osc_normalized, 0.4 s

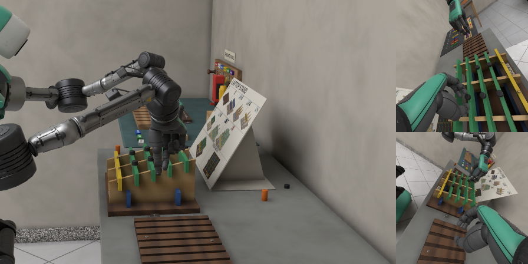R 495 -307 159, 0 0 -100, 35 94 0, 22, tips 15 28 124, 24 65 126, 6 65 125, -10 40 66, -21 39 60. L 575 26 146, 0 0 -100, -25 97 0, 21, tips 15 -28 124, 24 -65 125, 6 -64 125, -10 -41 61, -22 -40 55. Base. Camera 227 -1507 531, 28 93 -23, 96 -28 3

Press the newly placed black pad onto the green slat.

[0.000, 0.000, 0.000, 0.000, 0.000, 0.000, 0.54, 0.000, 0.000, 0.000, 0.000, 0.000, 0.000, 0.000, 0.000, 0.000, 0.000, 0.000, 0.000, 0.000, 0.000, 0.000, 0.006, 0.048, -0.088, 0.000, 0.000, 0.000, 0.55, 0.000, 0.000, 0.000, 0.000, 0.000, 0.000, 0.000, 0.000, 0.000, 0.001, 0.009, 0.025, 0.000, -0.003, 0.018, 0.000, 0.000, 0.000]
